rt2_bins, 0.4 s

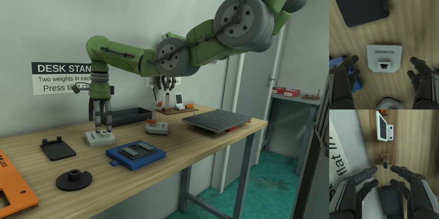R 611 -383 144, 0 0 -100, -92 39 0, 28, tips 18 -22 146, 18 22 147, -18 22 147, -18 -22 147. L 597 134 66, 0 0 -100, 82 -57 0, 118, tips 18 67 146, 18 -66 147, -18 -66 147, -18 66 147. Base. Camera 53 697 318, 44 -86 -24, -88 -47 7

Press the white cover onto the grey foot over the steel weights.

0 128 128 128 128 128 128 198 128 128 128 128 128 128 128 128 128 128 128 128 129 128 119 128 128 128 17 128 128 128 128 128 128 128 128 128 128 128 128 128 128 128
